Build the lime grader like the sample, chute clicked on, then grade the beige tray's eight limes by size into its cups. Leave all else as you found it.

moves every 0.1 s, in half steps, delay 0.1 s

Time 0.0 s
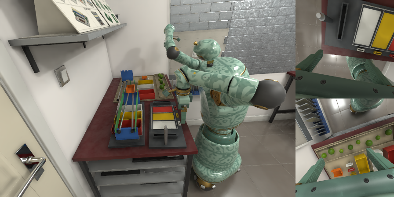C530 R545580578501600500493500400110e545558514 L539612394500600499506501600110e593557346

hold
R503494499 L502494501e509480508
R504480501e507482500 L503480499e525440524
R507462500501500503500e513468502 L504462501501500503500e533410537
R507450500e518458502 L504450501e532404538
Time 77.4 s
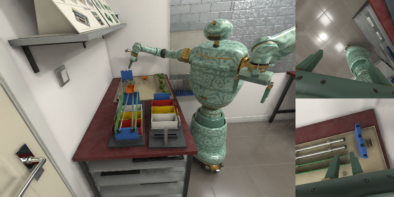C530 R443606599452588497496501600026e537580614 L615588392500600499437501578110e683514411

R469532549502500504500
R485538522
R496526509
R501508503
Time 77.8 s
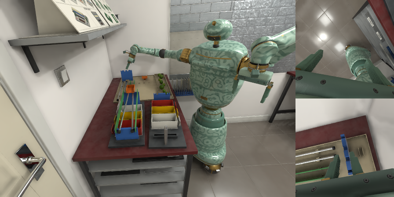C530 R438613606451587498496500600026e536580613 L615588392500600499437501578110e683514411

hold
hold
R499520502
R499540502
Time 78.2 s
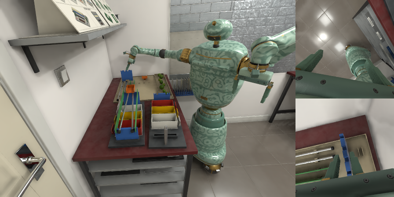C530 R438613606451587498496500600026e537580613 L615588392500600499437501578110e683514411

R502544501
R502538501
R500522500
hold
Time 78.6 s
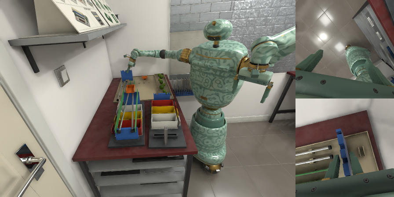C530 R438622606451587498496500600026e537581614 L615588392500600499437501578110e683514411

hold
R503498499500500500474
hold
hold
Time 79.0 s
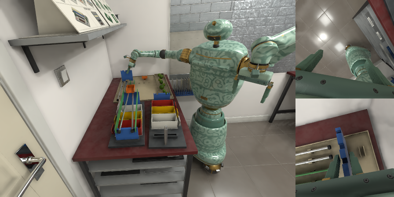C530 R438623606451587498496500600011e538581614 L615588392500600499437501578110e683514411

hold
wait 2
R501468498
R503440492
R515428464e497496498
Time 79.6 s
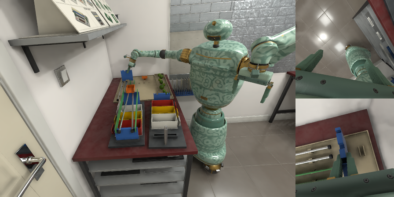C530 R439618606451587498496500600012e537580614 L615588392500600499437501578110e683514411

R527432431e502500501
R540452401e503500502
R549474384
R550482379
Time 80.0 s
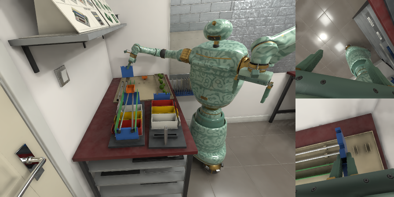C530 R445607589451587499496499600012e538580614 L615588392500600499437501578110e683514411

R548484383498500499500
R539488406
R526490436
R514494466
